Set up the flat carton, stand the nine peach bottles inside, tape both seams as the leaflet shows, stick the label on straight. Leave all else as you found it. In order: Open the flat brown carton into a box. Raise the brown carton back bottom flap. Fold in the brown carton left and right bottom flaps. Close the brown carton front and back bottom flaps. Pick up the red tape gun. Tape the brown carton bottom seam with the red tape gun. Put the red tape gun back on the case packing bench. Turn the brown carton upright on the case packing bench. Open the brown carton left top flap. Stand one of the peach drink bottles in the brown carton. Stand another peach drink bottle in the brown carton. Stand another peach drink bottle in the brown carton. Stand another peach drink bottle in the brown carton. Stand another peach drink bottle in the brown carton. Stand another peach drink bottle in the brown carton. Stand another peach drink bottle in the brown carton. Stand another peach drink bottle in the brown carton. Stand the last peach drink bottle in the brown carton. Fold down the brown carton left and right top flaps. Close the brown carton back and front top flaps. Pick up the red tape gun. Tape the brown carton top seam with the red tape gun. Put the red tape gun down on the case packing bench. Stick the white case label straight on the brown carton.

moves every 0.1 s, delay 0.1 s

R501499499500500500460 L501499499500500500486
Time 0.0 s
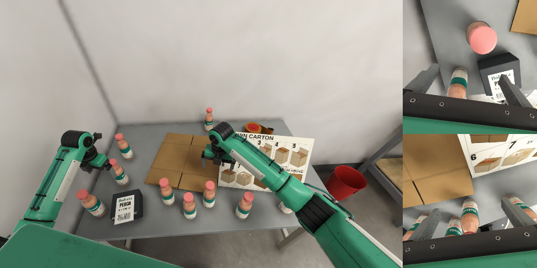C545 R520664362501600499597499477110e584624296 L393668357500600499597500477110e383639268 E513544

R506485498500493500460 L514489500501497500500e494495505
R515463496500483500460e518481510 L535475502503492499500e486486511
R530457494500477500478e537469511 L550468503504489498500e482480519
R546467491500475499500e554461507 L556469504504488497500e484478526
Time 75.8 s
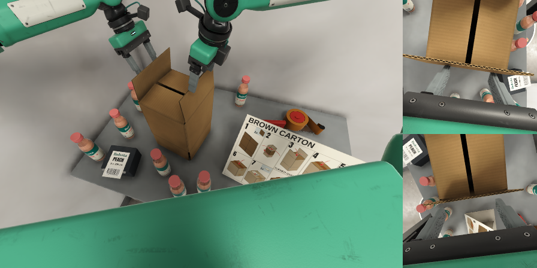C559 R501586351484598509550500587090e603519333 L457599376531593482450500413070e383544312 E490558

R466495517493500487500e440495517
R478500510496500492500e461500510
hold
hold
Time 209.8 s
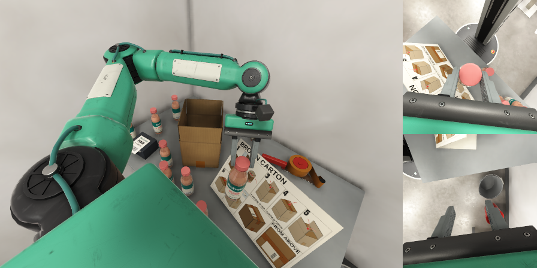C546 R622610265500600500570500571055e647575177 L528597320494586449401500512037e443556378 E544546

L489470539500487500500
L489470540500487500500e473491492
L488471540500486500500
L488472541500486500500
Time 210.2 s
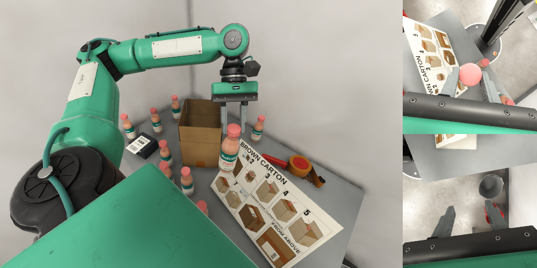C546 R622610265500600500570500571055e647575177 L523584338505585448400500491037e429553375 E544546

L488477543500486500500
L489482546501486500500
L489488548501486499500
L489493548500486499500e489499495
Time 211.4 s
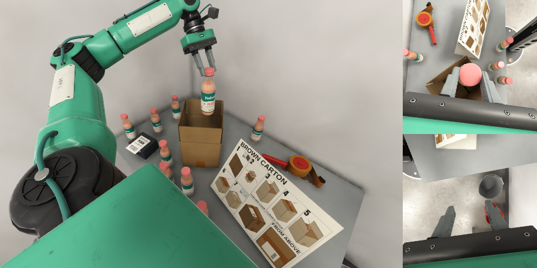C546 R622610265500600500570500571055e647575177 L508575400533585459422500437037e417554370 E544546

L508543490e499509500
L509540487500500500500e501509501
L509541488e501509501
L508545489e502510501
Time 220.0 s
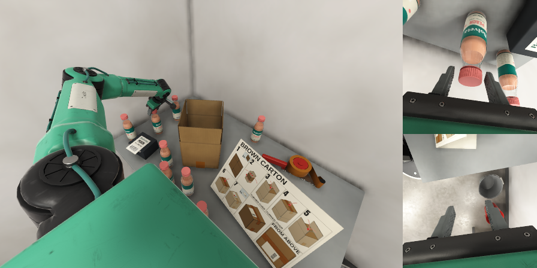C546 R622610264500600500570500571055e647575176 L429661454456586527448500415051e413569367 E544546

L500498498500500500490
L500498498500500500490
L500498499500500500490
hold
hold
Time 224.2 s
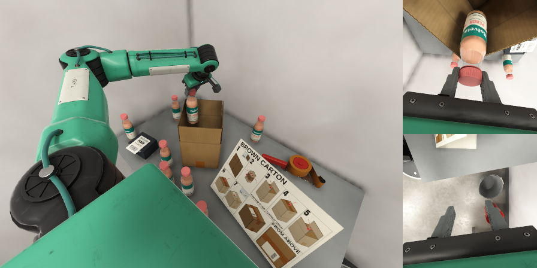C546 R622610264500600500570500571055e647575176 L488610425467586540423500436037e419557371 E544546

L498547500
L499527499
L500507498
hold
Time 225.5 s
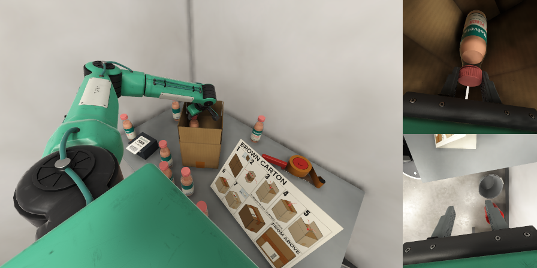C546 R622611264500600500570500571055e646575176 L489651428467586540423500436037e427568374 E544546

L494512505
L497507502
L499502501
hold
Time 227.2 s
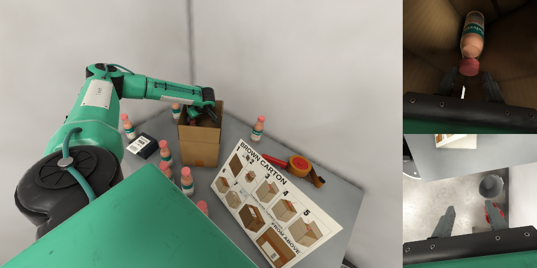C546 R622610264500600500570500571055e647575176 L489652428467586540423500436046e427569374 E544546

hold
L502476495500500500509
L504454492
L504445492e494483499
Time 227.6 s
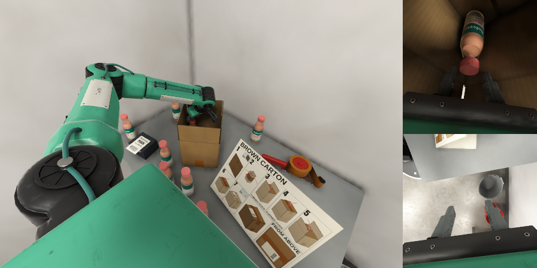C546 R622610264500600500570500571055e647575176 L489649427467586540423500436046e426568373 E544546

L503446493e495483499
L503447495e495485499
L502448496500500500500e498487499
L503452495e501487500
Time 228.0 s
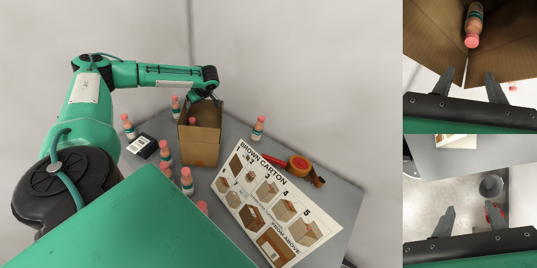C546 R622610264500600500570500571055e647575176 L491625425467586540423500436055e422561373 E544546

L507460492500499499500e506489502
L524470487503493494500
L542480483506486488500
L550485481507483485500
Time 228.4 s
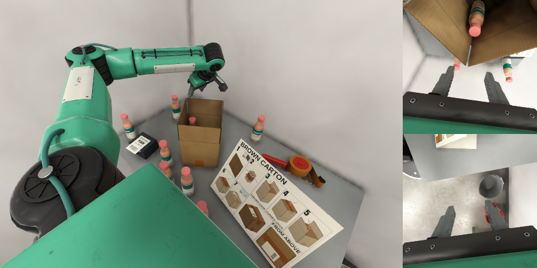C546 R622610264500600500570500571055e647575176 L497607422470587540426505433055e424556373 E544546

L552485481506482484500
L551485481505482484500
L549485481505483484500
L549484480505483484500e537496506
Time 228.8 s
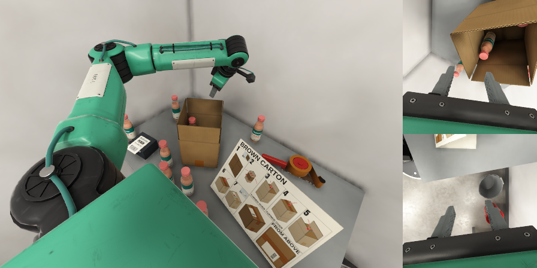C546 R622610264500600500570500571055e646575176 L519601414479589541450527417055e438555377 E544546

L547485481504483485500e538496505
L529490489502490491500e523497502
Re500502503 L508497496500497497500
Le501501500
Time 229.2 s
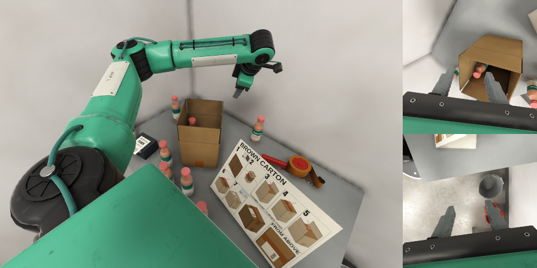C546 R622610264500600500570500571055e646575176 L538596407487589543476539411055e451553379 E544546

hold
hold
hold
hold
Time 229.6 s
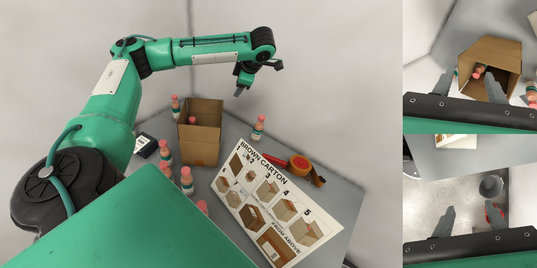C546 R622609264500600500570500571055e647575176 L538595407488590543477539411055e452553379 E544546

L499500499
hold
hold
hold
hold
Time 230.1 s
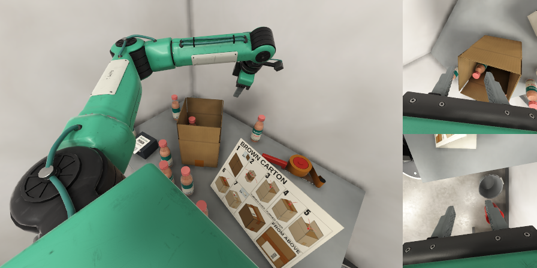C546 R622609264500600500570500571055e647575176 L537595407488590543476539411055e451553379 E544546

B501502503
B504507513
B509514528
B513522542
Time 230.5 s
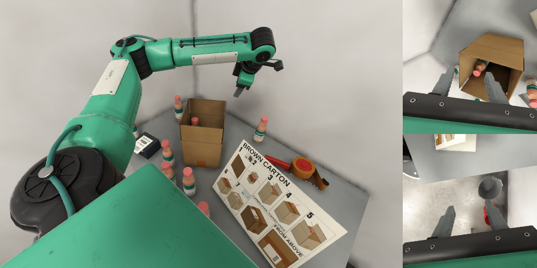C546 R622610265500600501570500571055e645575175 L537595408487589543476540411055e453553380 E544546

B517528553
B520533562
L498500500 B521537568
B521538571
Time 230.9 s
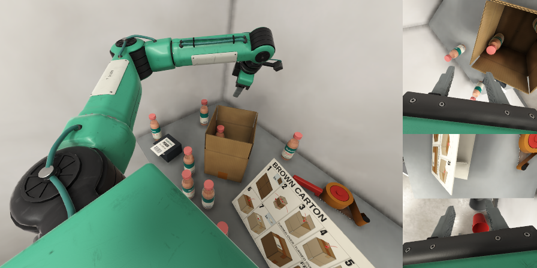C546 R622610264500600500570500572055e645575170 L537596408487590543476539411055e455553378 E544546

B521538571
B520536567
B518532561
B516527552
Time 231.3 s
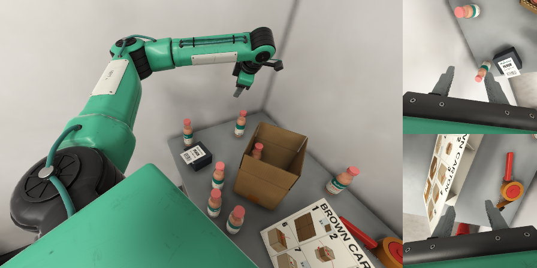C546 R622609264500600500570500571055e646575176 L537595407488590543476539411055e451553378 E544546

B513521539
B508513526
B503506512
hold
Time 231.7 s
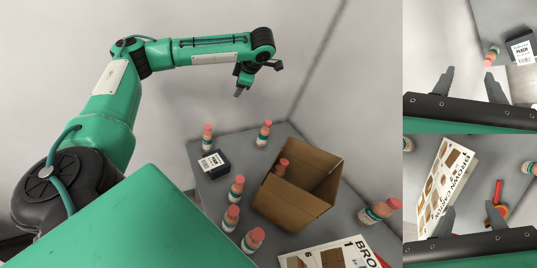C546 R622609263500600500570500571055e647574173 L538596407488590542476539411055e453553377 E544546

hold
hold
hold
hold
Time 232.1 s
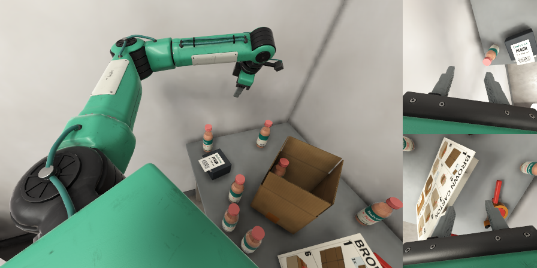C546 R622609264500600500570500571055e646575177 L537595408488589543476539411055e451553380 E544546

hold
L499498498
hold
hold
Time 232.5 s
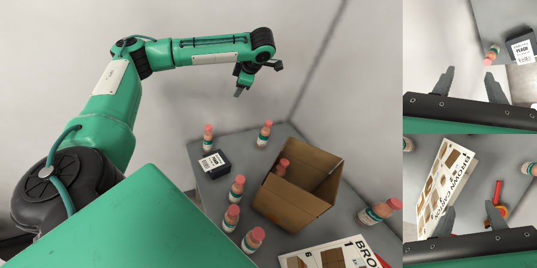C546 R622609264500600500570500571055e647575176 L537595407488590543476539411055e451553379 E544546

E499501
E484504
E456510
E422518
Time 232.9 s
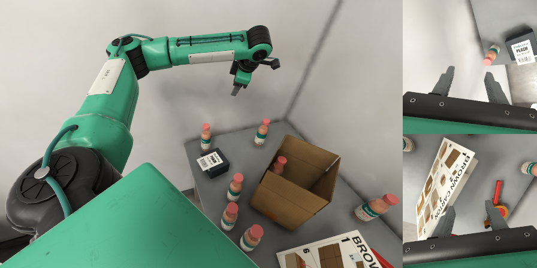C546 R622609266500600500569500573055e647575179 L535595408487590543478539411055e449553378 E543546

E394524
E381527
E386526
E409521
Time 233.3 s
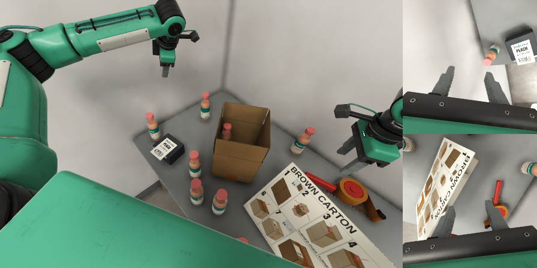C552 R594608318500600500529500596055e656573251 L453593406469590532520539410055e390551341 E516552

E444513
hold
hold
hold
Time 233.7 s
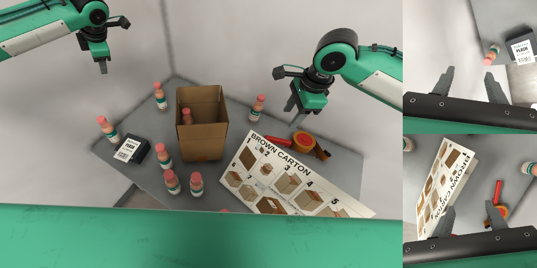C556 R571607339500600500504500600055e647572290 L412593389462590523542539418055e367550310 E502555

hold
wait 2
R501510523504508504500 L509516515507491494500
R502522548507515507500 L518534531513481489500
R503527558507517509500 L522541538515478487500
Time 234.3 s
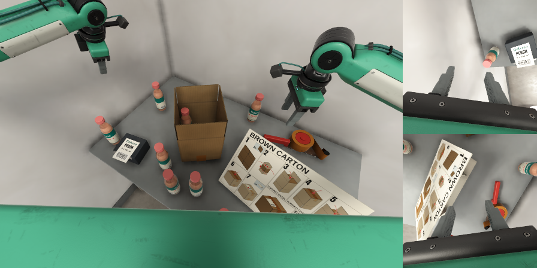C556 R570608344498600503509497600055e647573291 L413595391464590525548541423055e368552311 E502555

R502527558508518510500 L522541538515478486500
R502526556508518510500 L522539536515477485500
R502525555507518510500 L521538534514477484500e522524516
R502525555507518511500e485516513 L521539535514478483500
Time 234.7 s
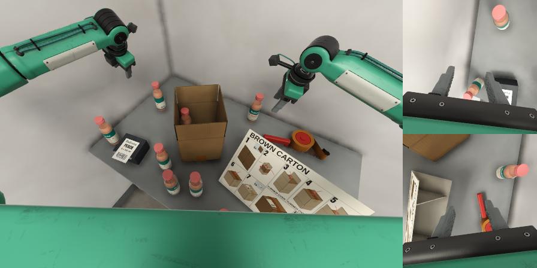C556 R571620368486598515535491593055e643580293 L422614407472590534578542454055e376563318 E502555

R502525556507517512500e483516514 L522539537513478483500
R502525557506517513500e480518515 L522540537512478482500
R503525557505517513500 L521539536512479482500
R502525556505517513500 L521539536511479481500
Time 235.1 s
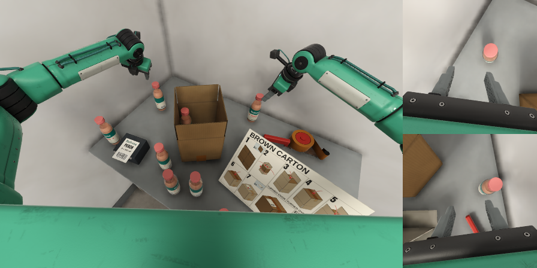C556 R572632393475593528560492580055e636587299 L431631424482589543596524490055e387574324 E502555

R501523551504515513500 L520536533509480482500
R501514531503509508500 L512522519506488489500
R501504510502504503500 L504506505503496496500
hold
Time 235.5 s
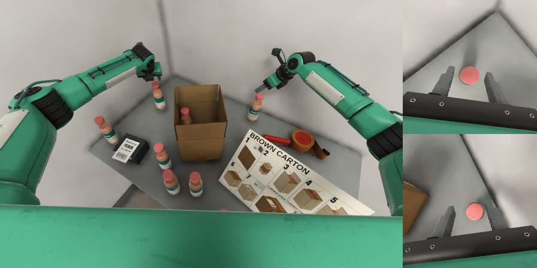C556 R573642414466586538575500566055e626594305 L439646436490586549598501518055e399585327 E502555

hold
L500499499
R499501500
R498501500 L500500500
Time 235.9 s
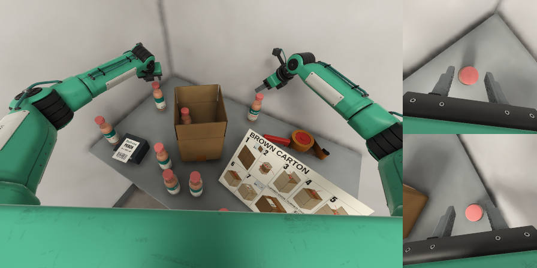C556 R573641414466586539576500565055e626595306 L439646437490586550598500518055e399585328 E502555

R498500500 L499499500
R498499499
R499498499 L499499499
hold
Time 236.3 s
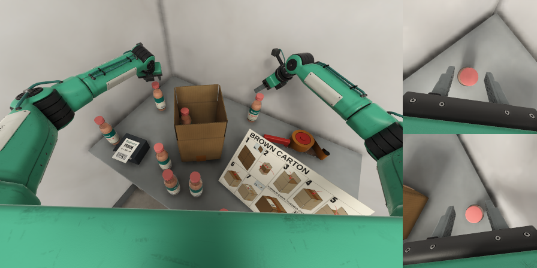C556 R572642415466586539576500565055e625595306 L439646437490586550598500518055e399585328 E502555

hold
L500507496
L500515494501499499500
L500519496
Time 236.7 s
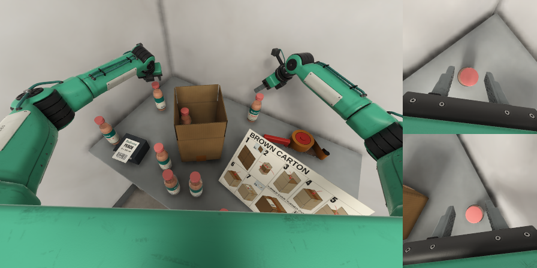C556 R572642415466586539576500565055e625595306 L439648437490586550598500518055e399586328 E502555

L500518498
L500513499
L500508498
L500503498
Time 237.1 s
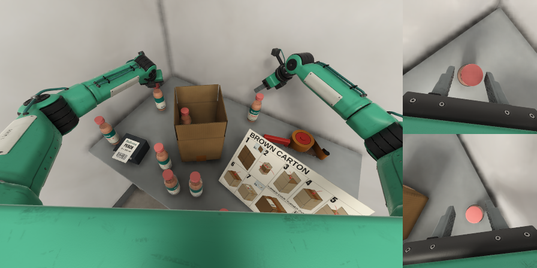C556 R572642415466586539576500565055e625595306 L439655436490586551598500519055e401590327 E502555

hold
hold
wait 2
L500498498
L499497498
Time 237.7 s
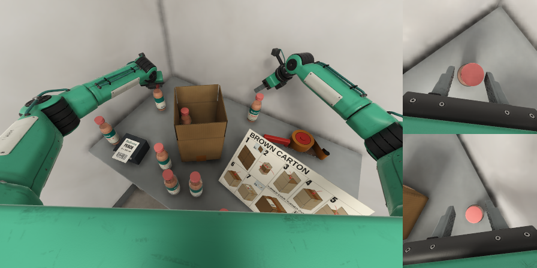C556 R572642415466586539576500565055e625595306 L439657436491585551598499519055e401591327 E502555

hold
hold
hold
L500499498500500500460
L500499498500500500460
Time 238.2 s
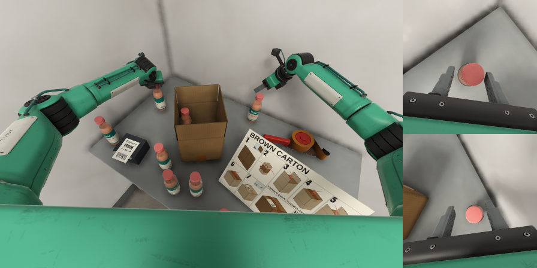C556 R572642415466586539576500565055e625595306 L439656436491585551598499519055e400591327 E502555

L500499498500500500460
L500499499500500500490
L499499499500500500490
L499499499500500500490
hold
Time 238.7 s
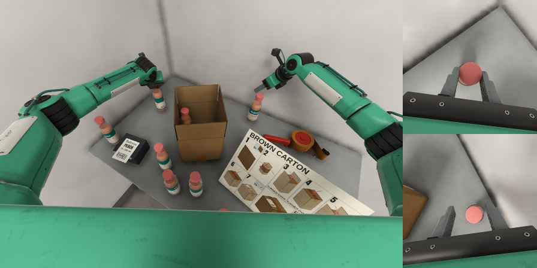C556 R572642415466586539576500565055e625595306 L439656436490586551598500519037e400591327 E502555

hold
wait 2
R500507498 L500488498e501492504
R501514497 L500476498
R501511497 L499460499
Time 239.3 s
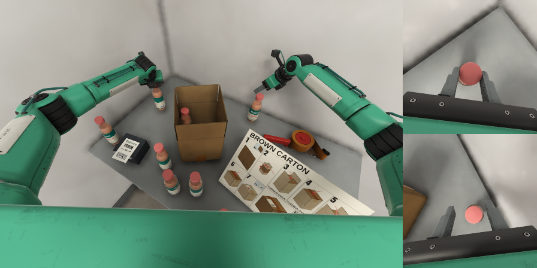C556 R573644414466586539576500565055e625595305 L439653436490586551598500519037e400589327 E502555

L499450498
L501446497
L502447496e496476505
L504448494501501500500
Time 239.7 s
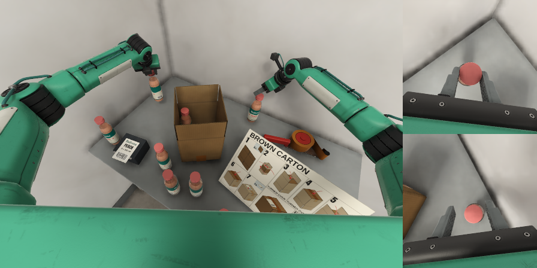C556 R573646414466586539576500565055e625597305 L439633435490586550598500519037e396581327 E502555

L507448491501502500500
L511450487500506500500
L513452485500510500500
L515452484501512500500
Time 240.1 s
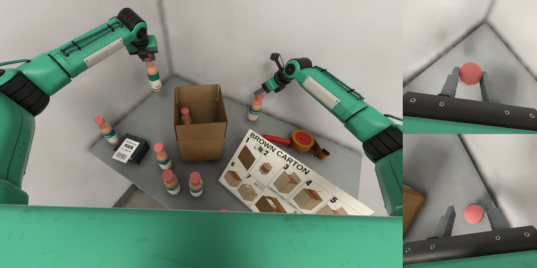C556 R573646414466586539576500565055e625597305 L442614432492586551599500515037e392572327 E502555

L515453483501512500500e494480499
L516452482501513500500
L516452482501513500500
L516452482501512500500
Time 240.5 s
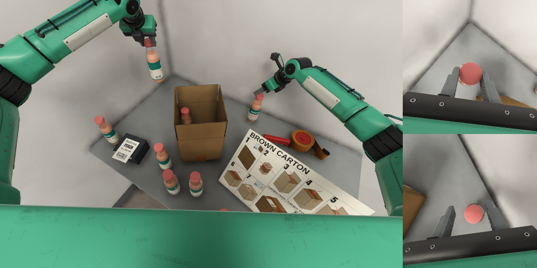C556 R573646414466586539576500565055e625597305 L450591424503586551600500494037e388563326 E502555

L517455481501512500500
L522459478501513500500
L527465475500512500500e503485501
L532476471500512500500
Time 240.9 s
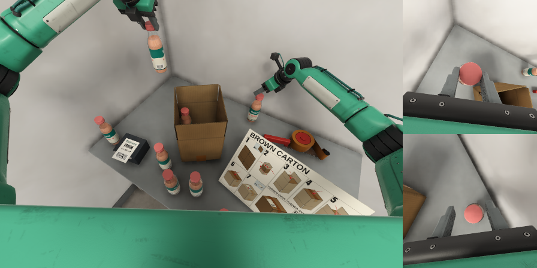C556 R573646414466586539576500565055e625597305 L459574415513586550597500475037e387557326 E502555

L536485468501512500500
L539493467501512500500
L539495468500513500500
L539497467500513500500
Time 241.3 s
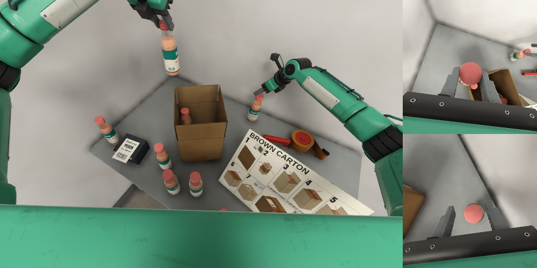C556 R573646414466586539576500565055e625597305 L475569402522586547591500458037e390554328 E502555

L539497467500512499500e513500507
L539497466500512499500e514497507
L538499467500512500500
L537506471501509500500
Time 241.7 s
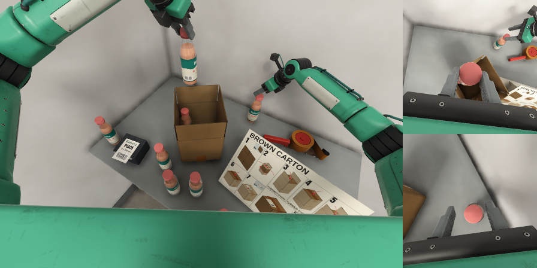C556 R573646414466586539576500565055e625596305 L492568388530586542581500441037e394553330 E502555

L533515477501505500500
L523531489500502500500
L512541501
L507542508
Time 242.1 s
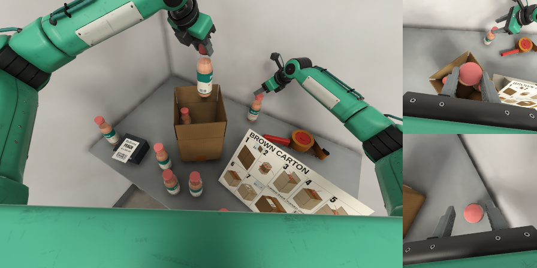C556 R573646414466586539576500565055e625597305 L505578381533586540577500436037e401557334 E502555

L506539509
L507541509e507520501
L507544508e506521500
L505547506e506523499
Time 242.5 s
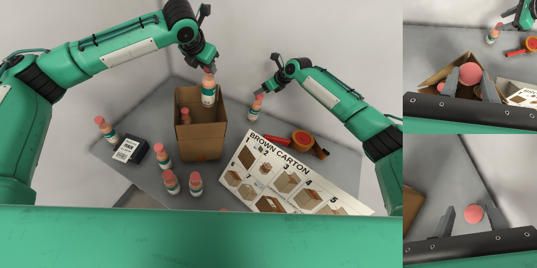C556 R573646414466586539576500565055e625597305 L509598386533585540577500436037e404567334 E502555

L503549504
L501550503
L500547501
L500528499
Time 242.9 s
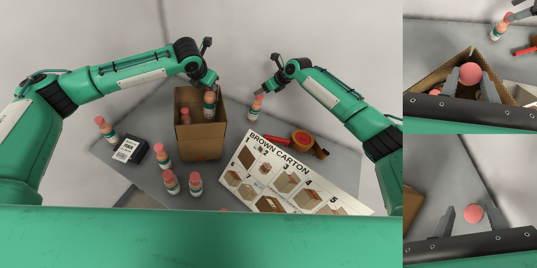C556 R573646414466586539576500565055e625597305 L510621388533585540577500436037e405578332 E502555

L499507499
hold
hold
hold
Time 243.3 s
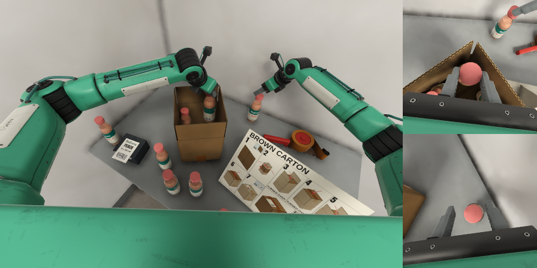C556 R573646414466586539576500565055e625597305 L510625388533586540577500436037e406583332 E502555

hold
R499498499
R499496498 L498498499
hold
R500498498 L499498498
hold
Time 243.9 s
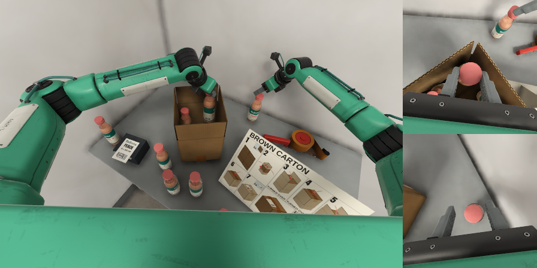C556 R573646414466586539576500565055e625597305 L510625388533586540577500436037e405583332 E502555

hold
L498510499
L496522499
L495528499e499512496
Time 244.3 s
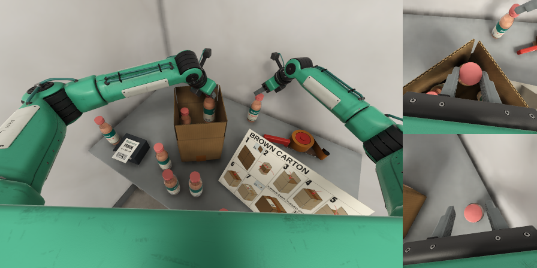C556 R573646414466586539576500565055e625597305 L510629388533586540577500436037e405584331 E502555

L495528499e500512496
L498535500e503517495
L501541502e509520496
L505534505e512516498
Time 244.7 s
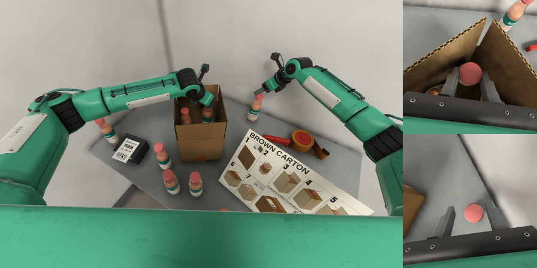C556 R573646414466586539576500565055e625597305 L509644389533586540577500436037e405590329 E502555

L507522507
L505512505
L502506502
L500501501
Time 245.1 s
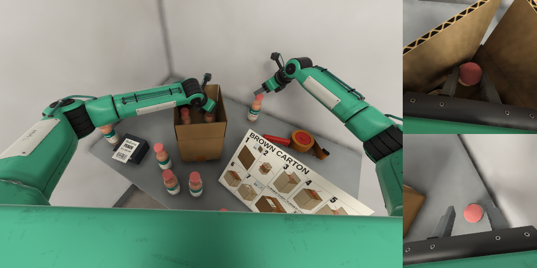C556 R573646414466586539576500565055e625597305 L511654391533586539577500436037e410595328 E502555

hold
hold
L498499500500499500510
L498499500501499500509
hold
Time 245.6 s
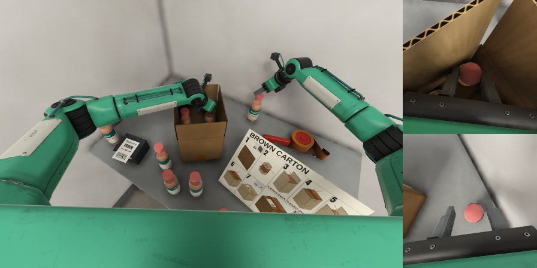C556 R573646414466586539576500565055e625597305 L512655392533586539577500436038e411596329 E502555

hold
R499500499 L498497499500500500500
R501508497 L495487495
R503516496 L492474491
